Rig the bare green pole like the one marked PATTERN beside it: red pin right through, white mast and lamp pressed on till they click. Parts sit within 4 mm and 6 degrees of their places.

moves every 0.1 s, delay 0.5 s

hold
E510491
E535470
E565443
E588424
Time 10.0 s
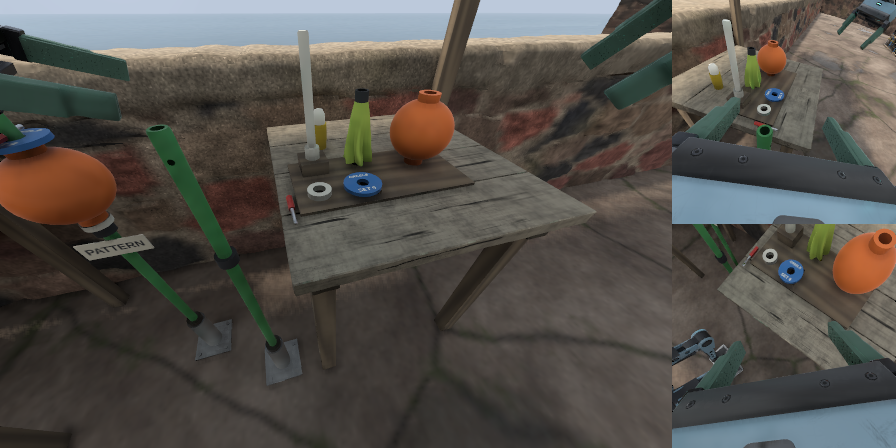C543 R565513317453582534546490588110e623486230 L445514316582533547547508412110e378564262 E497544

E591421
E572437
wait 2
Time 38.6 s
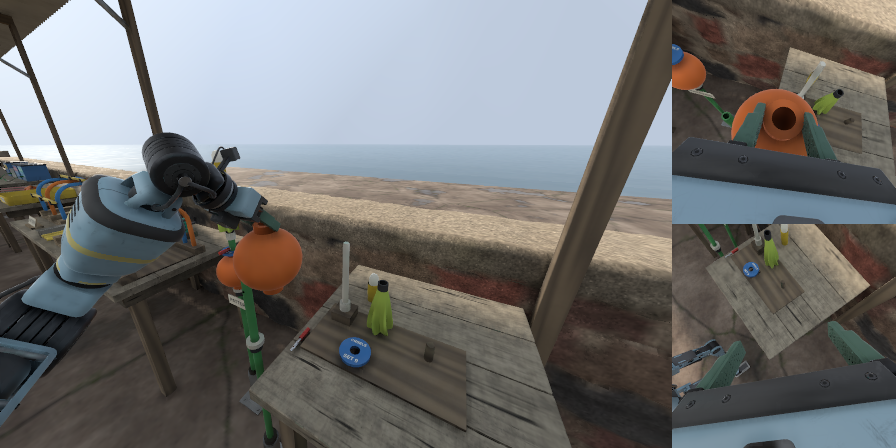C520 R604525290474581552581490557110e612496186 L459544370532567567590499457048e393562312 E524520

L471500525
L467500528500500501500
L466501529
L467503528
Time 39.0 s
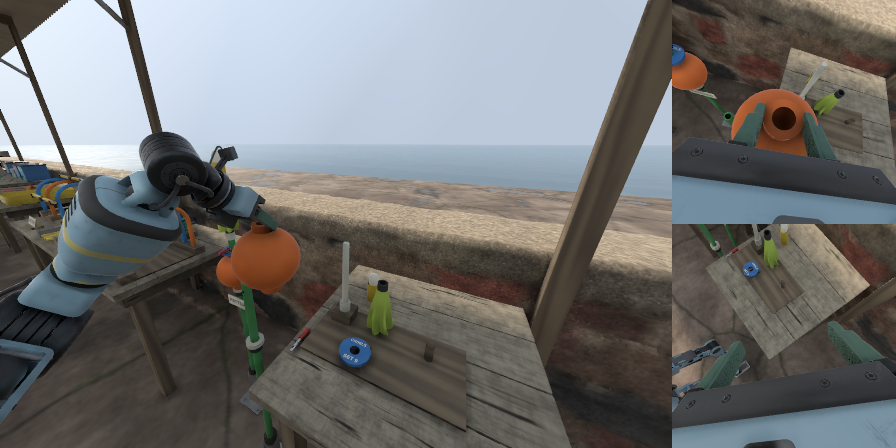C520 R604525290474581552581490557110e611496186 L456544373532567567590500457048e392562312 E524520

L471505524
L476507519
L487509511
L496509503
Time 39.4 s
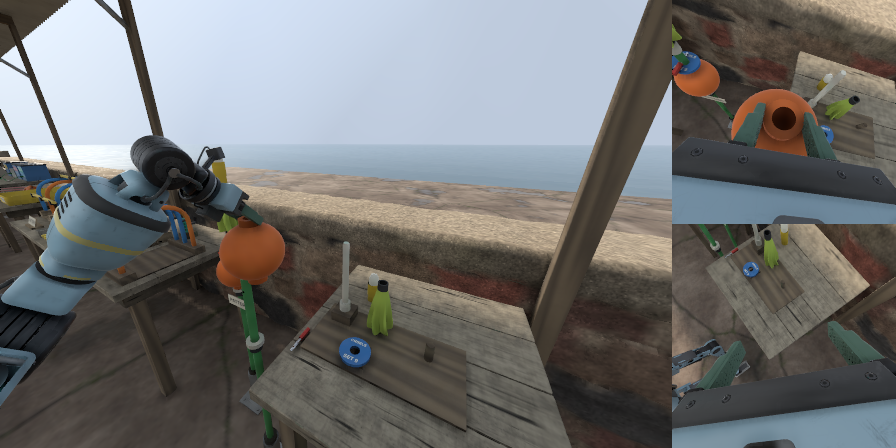C520 R604525290474582552581490557110e611496186 L443544384532567567590500457048e388562309 E524520

L500509499
L500509499
L500512499
L500518499
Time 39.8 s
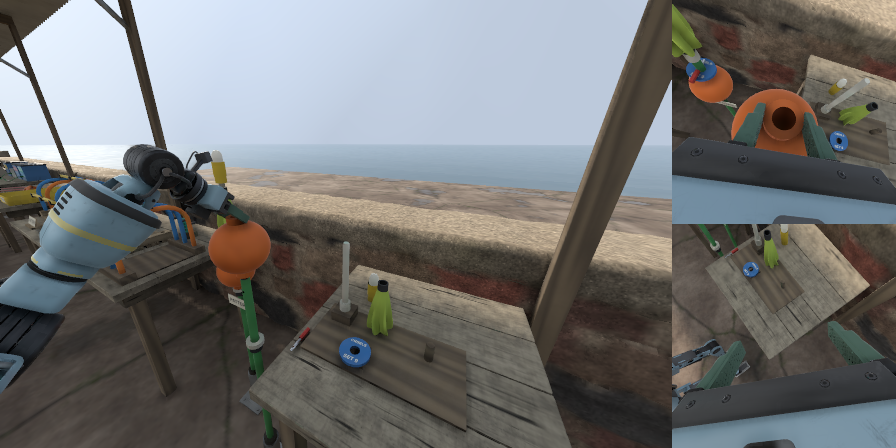C520 R604525290474582552581490557110e612496186 L433548392532567567590500457048e386562307 E524520

L500529499
L499539499
L499547499
L501556501
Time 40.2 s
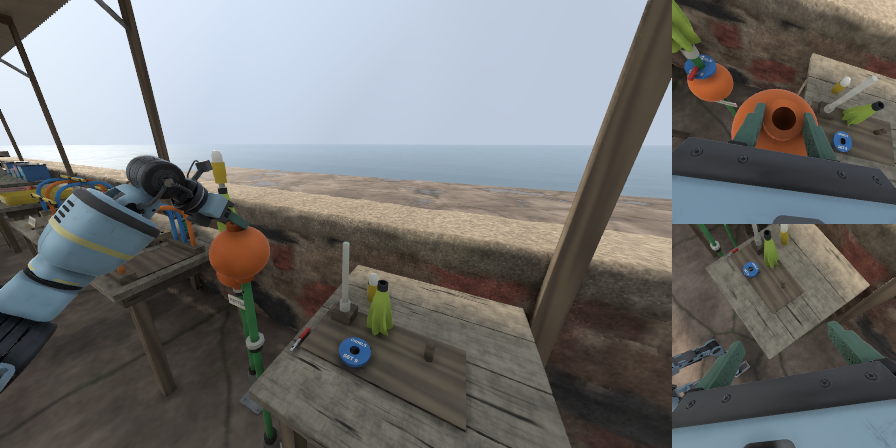C520 R604525290474581552581490557110e611496186 L433553392532567567590500457048e384564305 E524520

L499549500
L499548498
L500547498
L500547499
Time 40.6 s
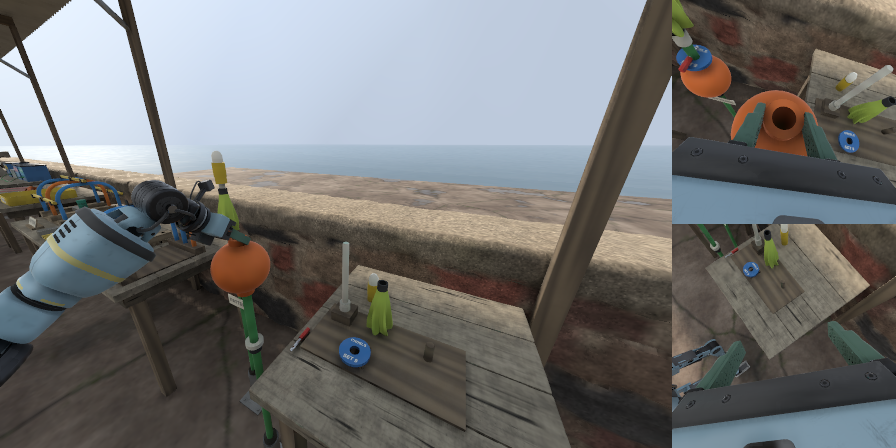C520 R604525290474582552581490557110e612496186 L434572393532567567590500457048e378569299 E524520

L499541499
L500533498
L500522498
L500515499
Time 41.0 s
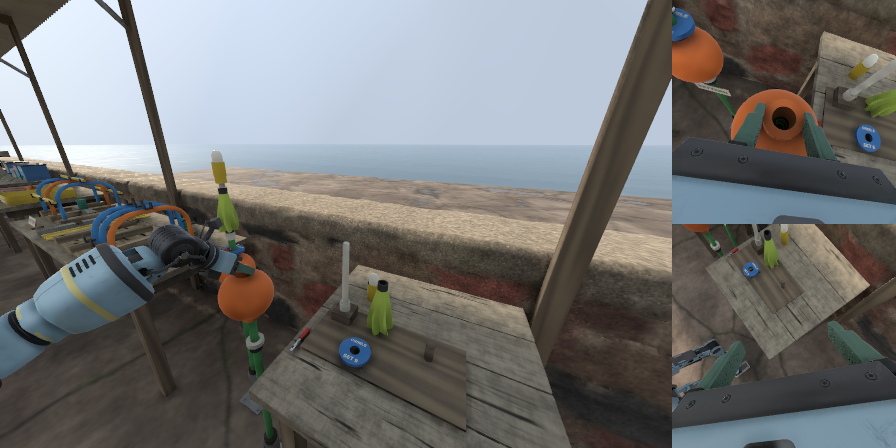C520 R604525290474581552581490557110e611496186 L433591393532567567590500457048e374573294 E524520

hold
L500501499
hold
hold
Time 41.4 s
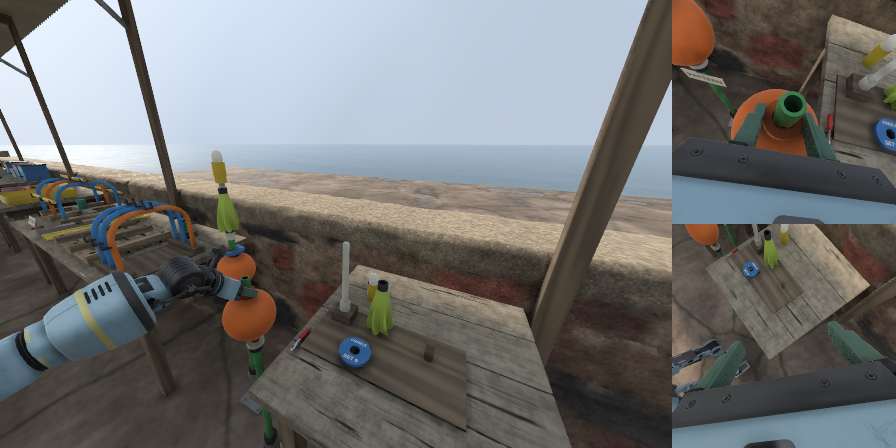C520 R604525290474582552581490557110e611496186 L433606392531567567590501457048e374577292 E524520

L500501500499500500524
hold
L500500500500500500500
L500500500
hold
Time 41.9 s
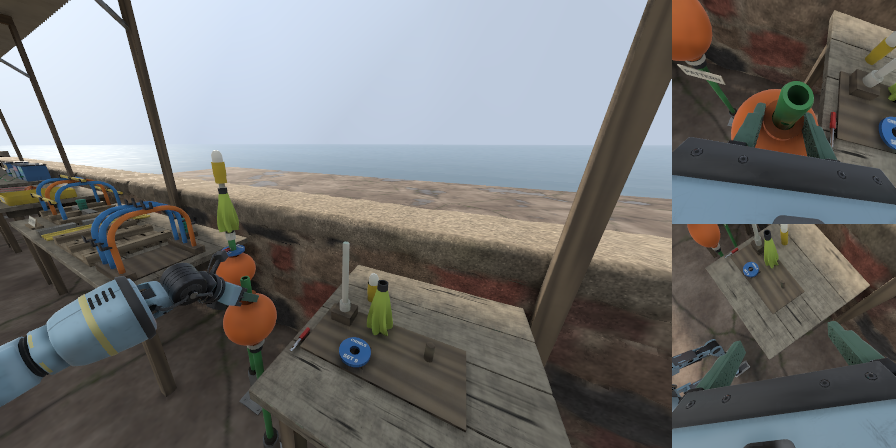C520 R604525290474582552581490557110e611496186 L433608392531567567590501457048e374577292 E524520

hold
L496491491
L490481481500500500538
L486473473
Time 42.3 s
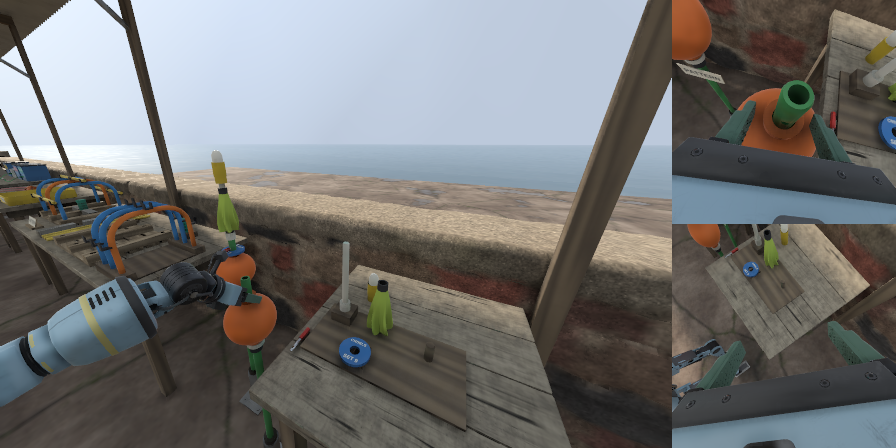C520 R604525290474582552581490557110e611496186 L433608392531567567590500457072e374577292 E524520

L486470469
L496474468499501500500
L509483469498502500500
L525494470498504501500
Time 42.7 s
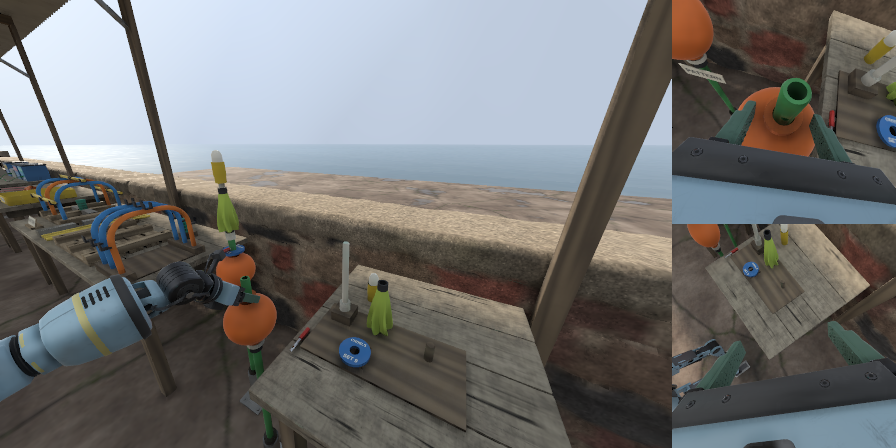C520 R604525290474582552581490557110e611496186 L430603387531567567590501457084e370572289 E524520

L539503472498506501500
L547510476498507501500
L550515481498507501500e518566520
L552518485498507501500e529565524
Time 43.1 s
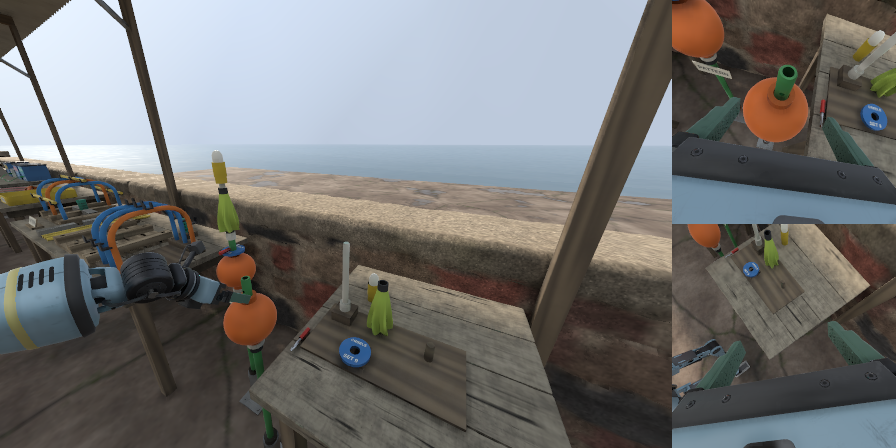C520 R604525290474581552581490557110e611496186 L431593373532568566590501456110e362548281 E524520

L553519488499506501500e534556524
L552521491499506501500
L552523492499506501500
L551525495499505500500
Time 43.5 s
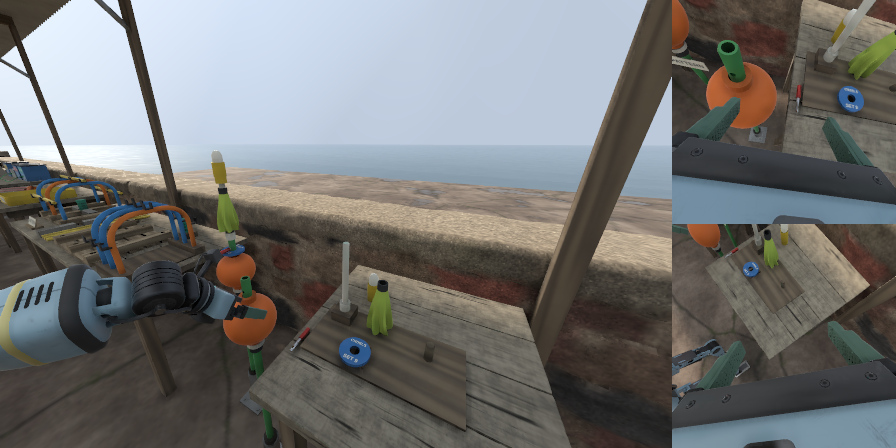C520 R604525290474582552581490557110e612496186 L452599363537571560585500447110e366566286 E524520

L550526497499505500500
L549527500499505500500
L548528503499505500500
L546529507500504500500
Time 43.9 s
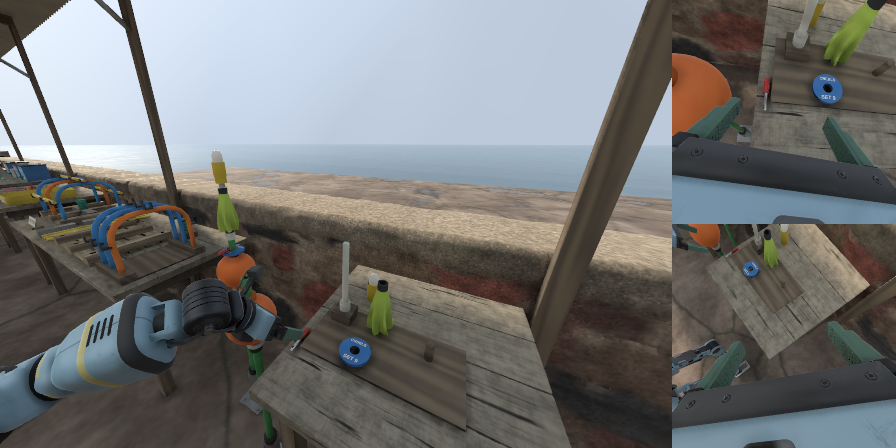C520 R604525290474582552581490557110e611496186 L474608359541572555579501439110e383588296 E524520

L542529510500503500500
L531524511
L520517511
L510509507500500500500
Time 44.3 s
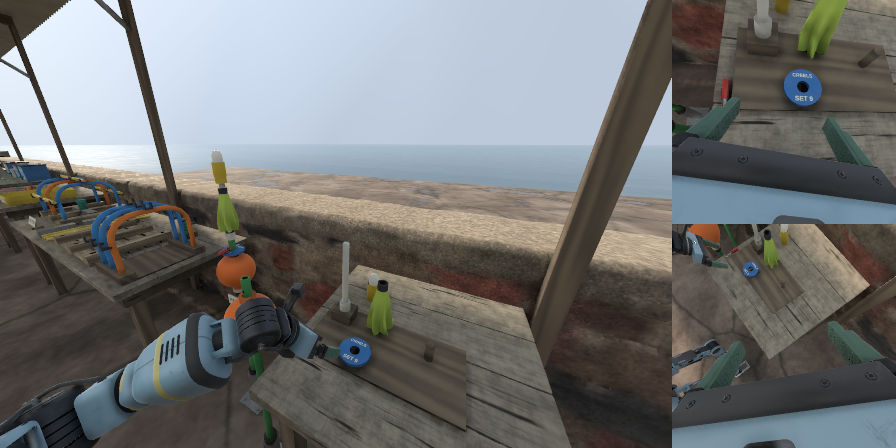C520 R604525290474582552581490557110e611496186 L493619359545573551575500434110e401600301 E524520

hold
hold
hold
hold
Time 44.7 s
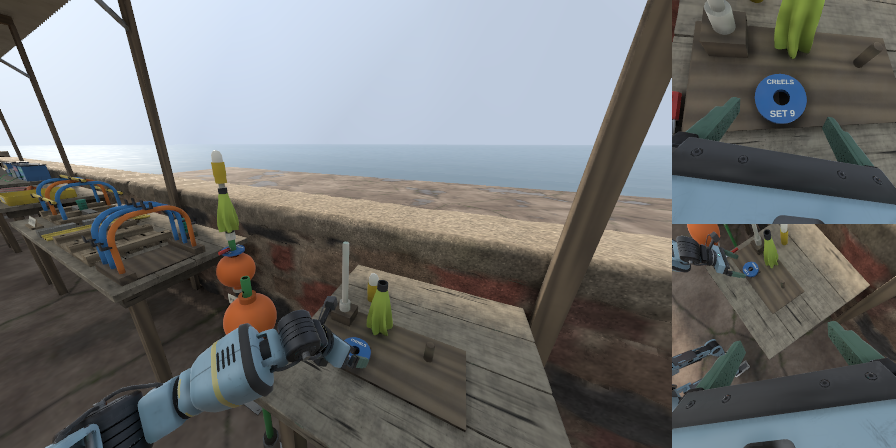C520 R604525290474582552581490557110e611496186 L508630364546574550573500432110e415605303 E524520

L502508507
L505516514
L508519515
L508517513
L507513510
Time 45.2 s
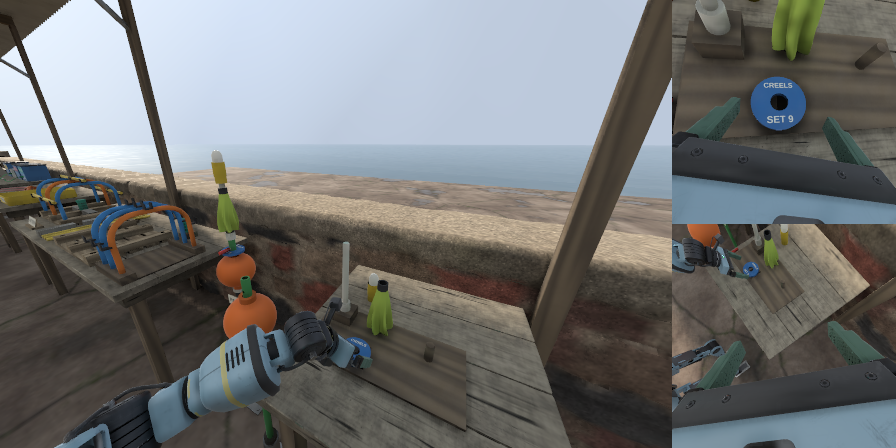C520 R604525290474581552581490557110e611496186 L508630364546574550573500432110e416606303 E524520

L506510507
L504506503
hold
hold
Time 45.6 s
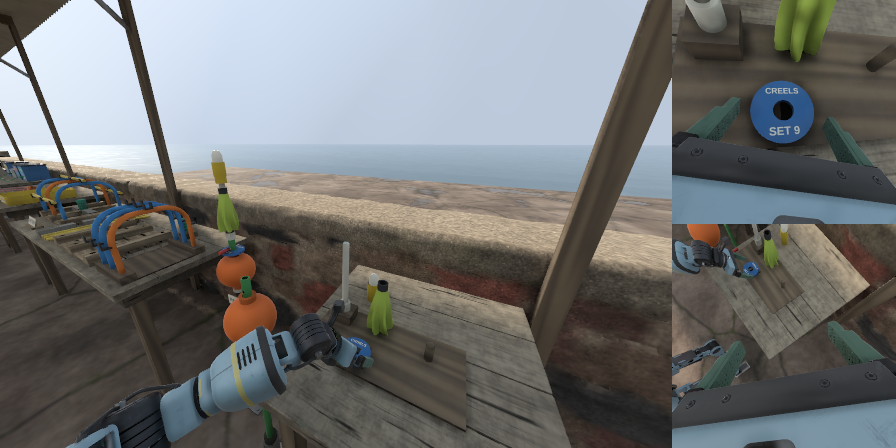C520 R604525290474582552581490557110e611496186 L511638370546574549573500432110e421607303 E524520

L499500500500500500460
L499500500500500500460
L500500500500500500460
L500500500500500500460
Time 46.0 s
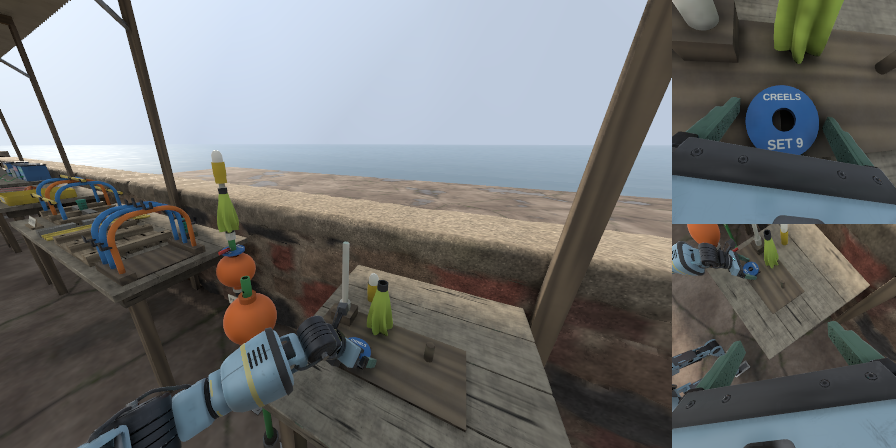C520 R604525290474582552581490557110e611496186 L513641372546574550574500432110e424607303 E524520

L500500500500500500490
L500500500500500500490
L500500500500500500490
hold
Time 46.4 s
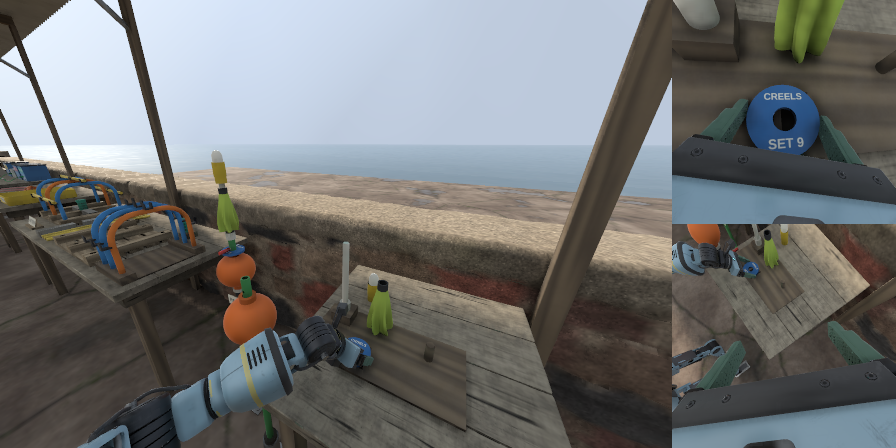C520 R604525290474582552581490557110e611496186 L513641372546574550574500432086e423607303 E524520

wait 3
L500486501
L500472501
L498462500
L494457500
L482455500
L470458501
L461463501e466480503
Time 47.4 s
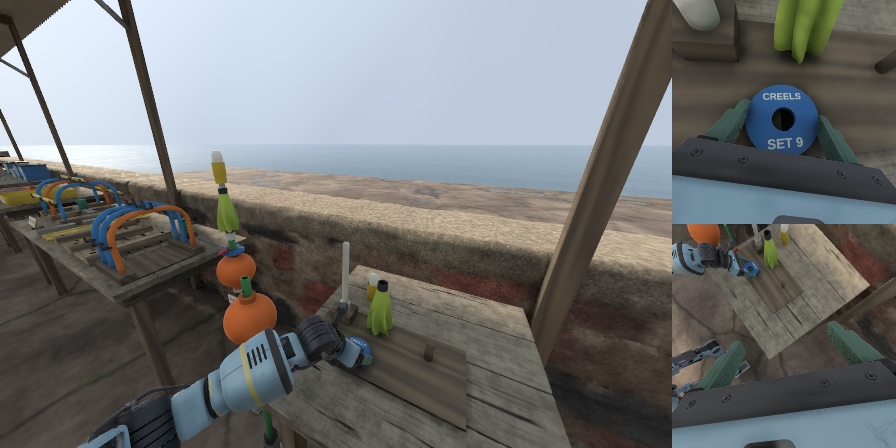C520 R604525290474582552581490557110e611496186 L513636372546573550574500432086e423605305 E524520

L456468500
L453472500
L452475500
L451477501
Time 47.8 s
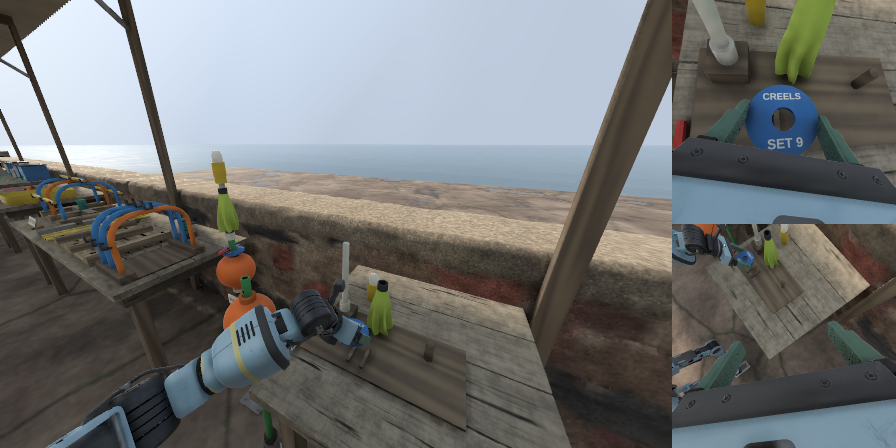C520 R604525290474581552581490557110e611496186 L505616372546574550574500432086e417599308 E524520

L450478501
L449480500
L448481500
L448482500
